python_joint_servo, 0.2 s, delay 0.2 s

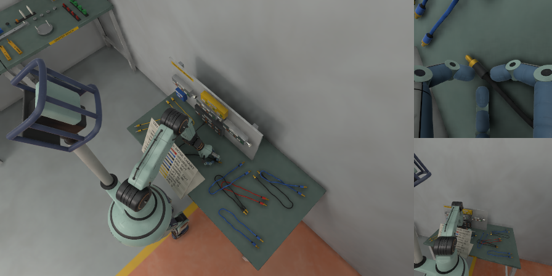R joints -14 57 110 -87 43 -12, 465 -45 771, 24 -63 -74, -26 69 -67, 24, tips 0 -20 133, 17 9 132, -18 9 132. Torso joints 304. Base. Camera 63 -427 2278, 28 32 -90, 72 -69 -2
arm.servo_j([-0.252, 0.990, 1.912, -1.526, 0.758, -0.208])
arm.gripper.move(0.024)
arm.move_thumb(0.000, -0.020, 0.133)
arm.move_index(0.017, 0.009, 0.132)
arm.move_middle(-0.018, 0.009, 0.132)
torso.move(0.304)
base.move(0.000, 0.000, 0.000)

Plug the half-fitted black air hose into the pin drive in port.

arm.servo_j([-0.227, 0.909, 1.938, -1.434, 0.648, -0.336])
arm.gripper.move(0.025)
arm.move_thumb(0.000, -0.021, 0.133)
arm.move_index(0.017, 0.010, 0.133)
arm.move_middle(-0.017, 0.010, 0.132)
